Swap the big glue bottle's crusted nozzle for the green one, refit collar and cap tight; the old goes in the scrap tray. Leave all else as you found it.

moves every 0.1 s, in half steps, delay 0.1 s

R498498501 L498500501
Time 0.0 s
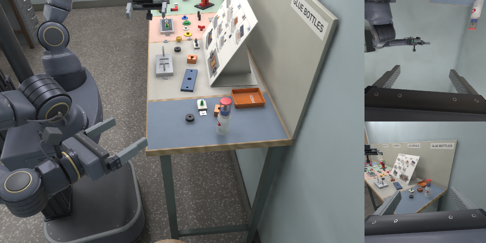C544 R463614360570507571572486432110e347599337 L462601484501507400600501501110e396555539

B501500496
B502500485
B504501470
B505502456
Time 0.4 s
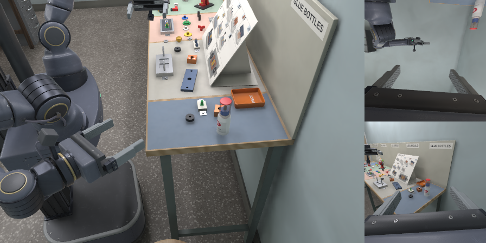C544 R461614357572507570570486430110e345599338 L463601482498507400600501498110e398555539

B507502445
B508502435
B509502428
B510502425
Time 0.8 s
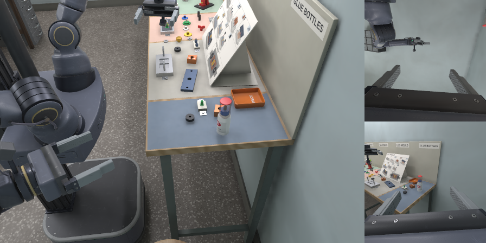C544 R450614347581507559559486421110e332599344 L470601469484507402599501484110e414555535

B510501422
B509501428
B508502433
B507502444
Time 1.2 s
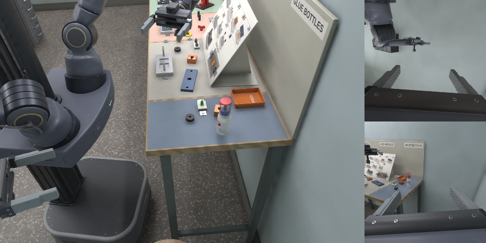C544 R427614331592507537538486409110e314599356 L476602445460507408592501460110e436555524

B506501454
B504501468
B502501483
hold
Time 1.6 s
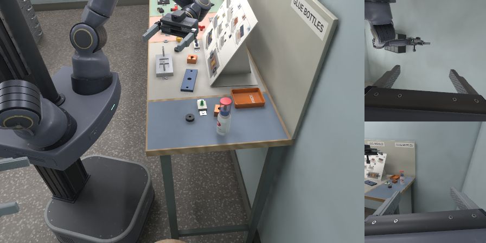C544 R415614326596507526527486405110e304599365 L478602433450507414586501450110e448555515

hold
hold
R502500503500500500464 L500500500500500497460
R520506517500496500500 L506504498503506490460
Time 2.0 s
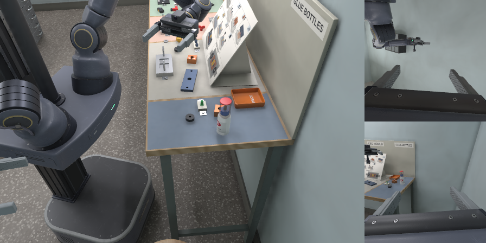C544 R415614326596507526527486405110e304599366 L477602433450507414586501450110e449555515

R542514533501492502500 L511510494504512479460
R566524551501490504500 L520520490506518465460
R580528563501488504500 L526524488511522454464
R586530568501486504500 L530528487512524449500
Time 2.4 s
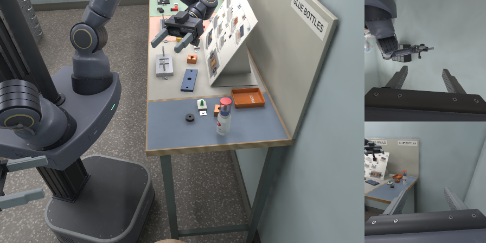C544 R425618334595508531532487406076e306599361 L481605432444520420580487441070e452556512

R587530569502484506500e548510421 L531528484513526448500
R587532569502484506500 L534528485513526448500
R589532568502486506500 L536526485512526446500
R589532568501486504500 L535528486512526446500
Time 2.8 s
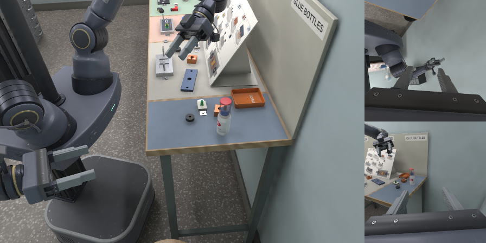C544 R444625348590511542543490410074e316601345 L488611428443548433559467426056e456558506

R587530569501486504500 L535528486513526448500
R586530568501486504500 L538526487513526448500
R587530569502486506500 L540524487512526446500
R587530565502486506500 L538524487510526447500
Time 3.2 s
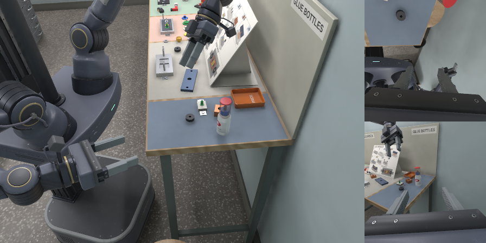C544 R463632362585513552553492415074e335605327 L496616425455573449528457414056e458558499

R588530567501486504500 L538524487512526446500
R589530568501486504500 L540524487513526448500
R587530569502486506500 L543522488513526448500
R589530568502486506500 L545520486512526446500
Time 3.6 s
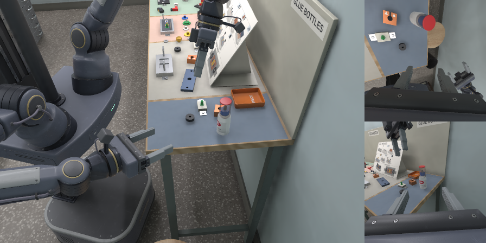C544 R481638376578515561562496421074e361610315 L504622422478590462495460408056e457557493

R588532567501486504500 L542518486512526446500
R585534566502488503500 L541518484512526449500
R581540567502490503500 L541518484512526449500
R577548569500494503500 L542516483512526449500
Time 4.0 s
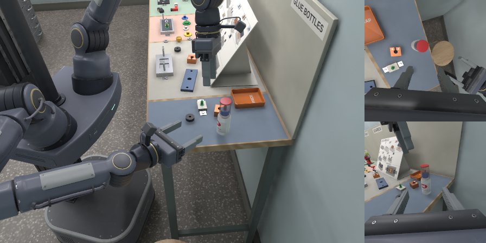C544 R500645389571516568569499428074e388616313 L514626418508596472464476410056e454555489

R572550566500496503500 L539512486511524452500
R558546557 L532510489509518458500
R541536542e551556522 L521506492506512471500
R520520523 L509502496504508485500
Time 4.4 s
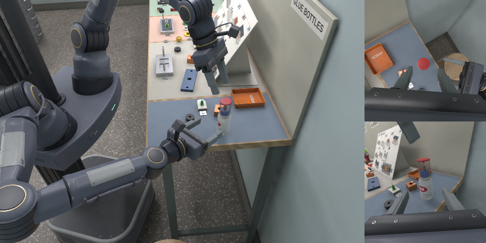C544 R514656402569517571572500430074e409625317 L522629415534591475446497416056e451553485

R508506507
hold
hold
hold
hold
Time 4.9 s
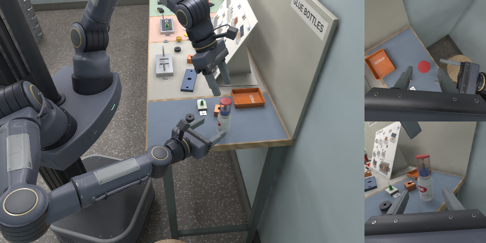C544 R516657404569517570571500430074e412630319 L522629414537590475444500417056e450553484

R497498502 L498498504
R497496502
R497496502 L498498504
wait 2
R497498500
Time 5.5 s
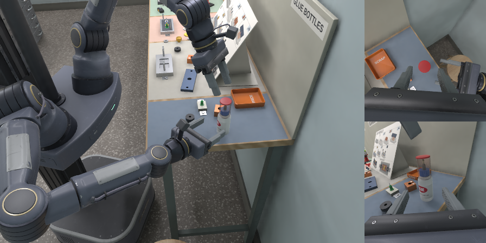C544 R515657404569517570571500430074e412630319 L522629415537590475444500417056e450552484

R495498496 L495498496499500498500 B501500502
R488498491499502498500 L489498488499502498500 B502501505
R482500483500504500500 L484498482500504500500 B504502509
R479500476500506500500 L479498476500504500500 B506503512
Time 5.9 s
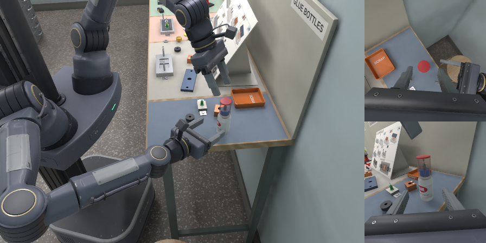C544 R515657404569517570571500430074e412630318 L522629414537589475444500417056e450552484

R474498469500506500500 L476498468500506500500 B508503515
R468498464500508500500 L470500463500508500500 B509503518
R466498461500508500500 L468500461500508500500 B509504521
R462498459500508500500 L465498456500508500500 B510504523
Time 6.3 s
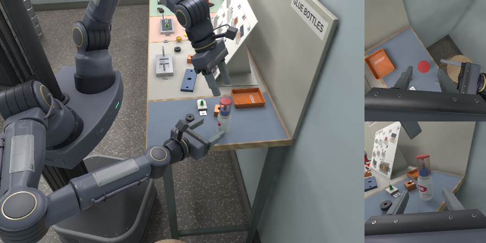C544 R515657403569517570571500429074e412630317 L522629414537590475444500417056e451552485

R462498459500508500500 L465498456498510501500 B510504523
R463500458500508500500 L466498455498510501500 B510504522
R464500459499508498500 L468498457500508500500 B510504521
R465498464499508498500 L468498461499508498500 B510504520
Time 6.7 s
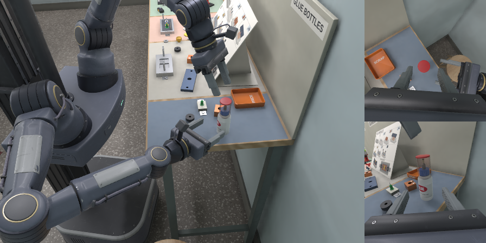C544 R515657403569517570571500430074e413630316 L522629414537590475444500417056e452552486

R469498466500508500500 L471498464499508498500 B509504519
R474498472500506500500 L476498471500506500500 B507503516
R478498477500504500500 L478498474500504500500 B506502513
R484498485500504500500 L484498482500504500500 B504502509
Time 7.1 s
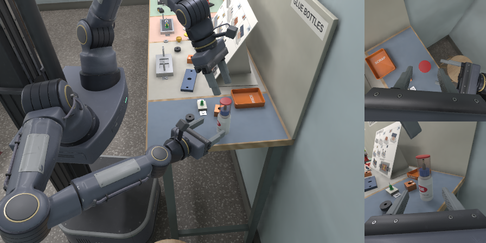C544 R515657404569517570571500430074e414630316 L522629415537589475444500417056e453552487

R490498490 L490498490 B502501506
hold
hold
hold
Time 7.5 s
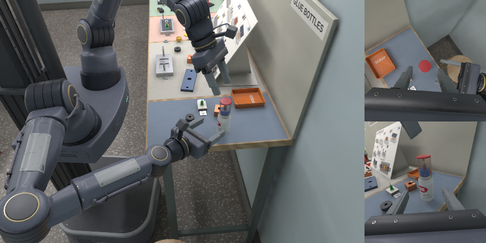C544 R515657404569517570571500430074e414630316 L522629415537590475444500417056e453552487

hold
R511504514500492500500 L503520500500502500500
R525512526500484500500 L506542498500506500500
R545520546500478500500 L514570495500508500500
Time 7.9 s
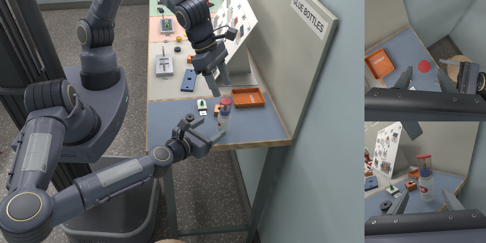C544 R516657405568517572573500431074e415630317 L522630414537589475444500417056e454553487

R553524557500476500500 L517580492499508498500
R546518558500484500500 L514570492
R532512546 L511548494
R515504526 L503522498
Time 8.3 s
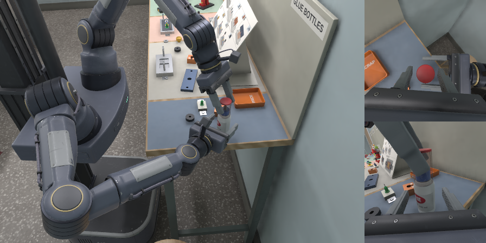C544 R527662416556517581582500443074e432632322 L526647412536589473440500420056e460558483

L500508500
hold
hold
R498498501500498500500
R497498502500498500461 L498498501500500500474
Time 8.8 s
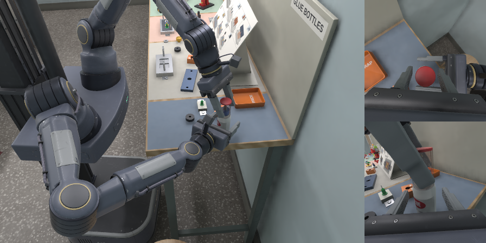C544 R528663418556517581582500443074e436633323 L527649412536589473440500420056e461559481

hold
R498498501
L497498502
hold
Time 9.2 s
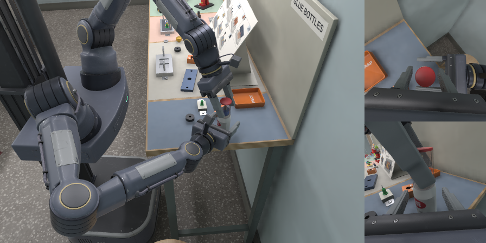C544 R528663418556517581582500443071e436633323 L527649412536589473440500420050e461559481

hold
hold
L498498501500500500492
L498496501
R498498501499500498492 L497488502
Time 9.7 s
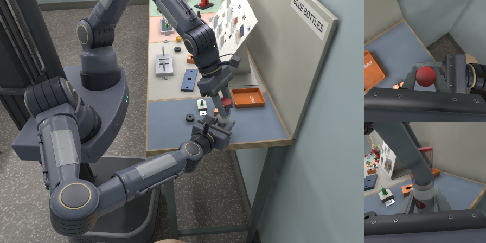C544 R528663418556517581582500443040e436633323 L527649412536589473440500420035e461559481

L497476502
L497466502
L498456501
R498500501500500500500 L498444504
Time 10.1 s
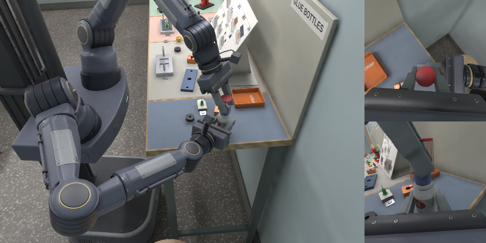C544 R528663418556517581582500443040e436632323 L526644412537589473440500420035e460558482

L502434503
R498498504 L524428505500498500500
L550440507500494500500
L582476509500492500500
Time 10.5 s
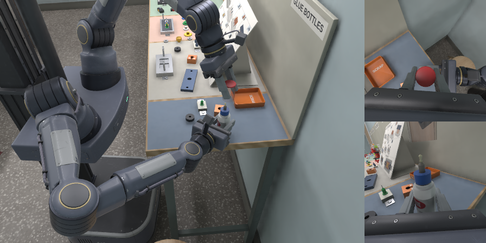C544 R528663418556517581582500443040e436632323 L530631412537589474441500419035e458556485

L598510507500490500500
L606534511500488500500
L597546509499490498500
L574570509499492498500
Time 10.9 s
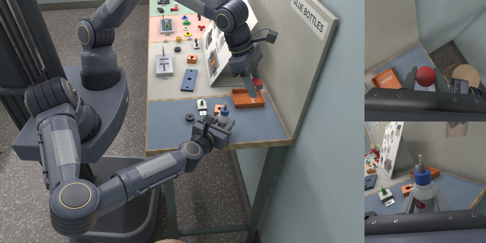C544 R528663418556518581582500443040e436632323 L547632413537590476446500416035e468566479

L546590505499494498500
L520604503
L505606504
L498594501
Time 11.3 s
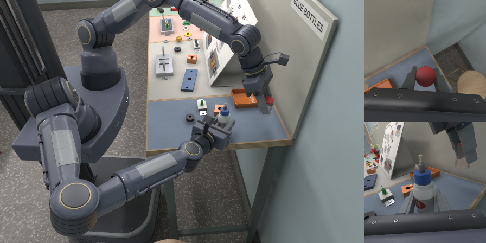C544 R528663418556518581582500443040e436632323 L559653414538590478450500414035e477579475

L497570502
L497546502
L497528502
L498510501
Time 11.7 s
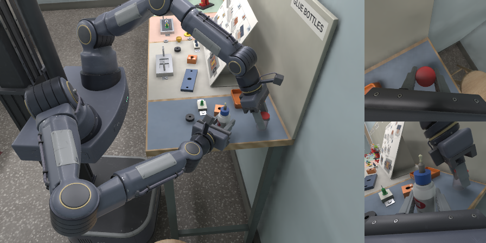C544 R528663418556518581582500443040e436632323 L559667414539589477450500414035e479585473

hold
R498498501
hold
L497498502500500500515
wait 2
L498498501
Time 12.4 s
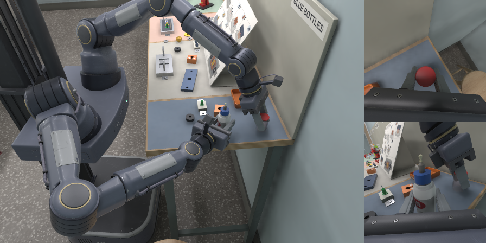C544 R528663418556517581582500443040e436632323 L559668414539589477450500414035e480585473

hold
hold
L498494501502502499500
L497474502506514498500
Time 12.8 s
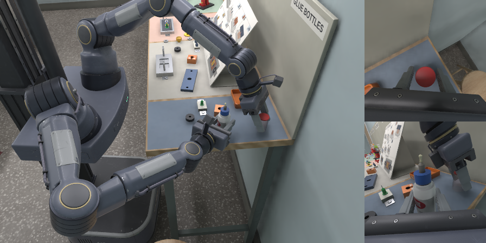C544 R528663418556517581582500443040e436632323 L559668414539589477450500414050e480585473

L497450502513530498500
L495426504522546499500
L491414502527558500500
L484416502526566498500
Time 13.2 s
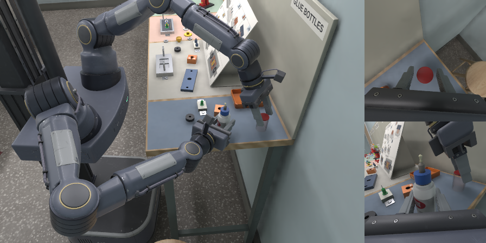C544 R528663418556518581582500443040e436632323 L559659414535591479434508426050e479584475

L474432502524568499500
L466448501523568498500
L459460498522568499500
L454470499520568500500
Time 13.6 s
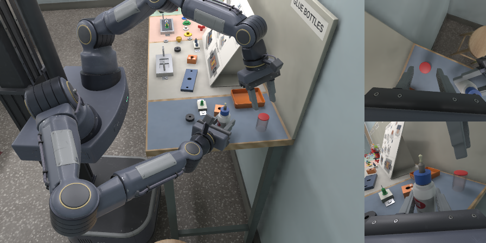C544 R528663418556517581582500443040e436632323 L554644414527594481407519467050e478581476

L453476500518570501500
L447482500520572503500
L447486500518570504500
L446486498517570502500
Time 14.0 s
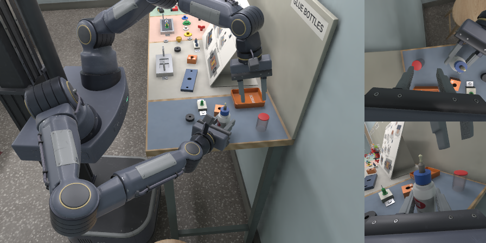C544 R528663418556517581582500443040e436632323 L545639413517597483404520519050e477579477

L446488501517570502500
L446488501517570502500
L448488501517570502500
L450498500517570502500
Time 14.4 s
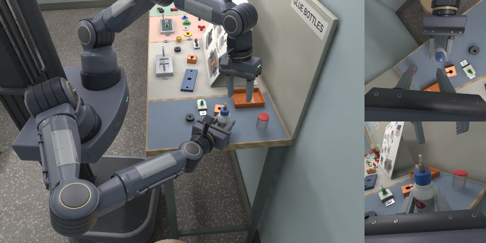C544 R528663418556517581582500443040e436632323 L534637413508599489425513565050e475576477

L456512501515570504500e504508495
L470544503512562506500e515524496
L484570505509554506500
L492570503505536504500
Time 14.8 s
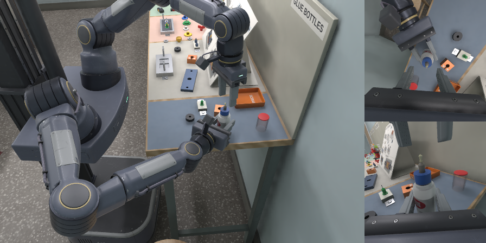C544 R528663418556517581582500443040e436632323 L525640413502600498465503594050e476577476

L497548502501516502500
L498522501498504501500
hold
L500498503500500500500
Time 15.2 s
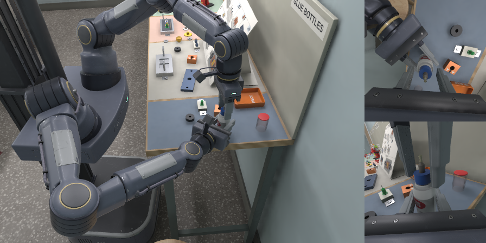C544 R528663418556518581582500443040e436632323 L525651413500600500481500598050e478581476

hold
hold
L497498502500500500467
hold
L496498501
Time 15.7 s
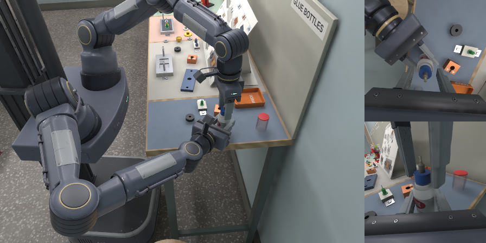C544 R528663418556517581582500443040e436632323 L525651413500600500481500598050e479582476

hold
hold
L498498501
L498498501500494500500
L498498501500466500500
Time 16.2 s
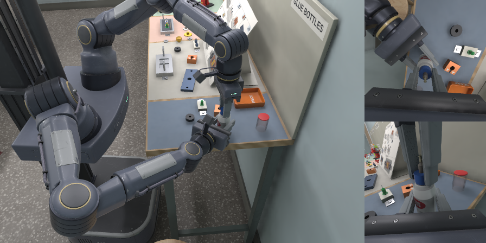C544 R528663418556517581582500443040e436632323 L525651413500600500481500598027e478582476

L498498501500434500500
L498498501499408498500
L497498502499392498500
L497498502500388500500
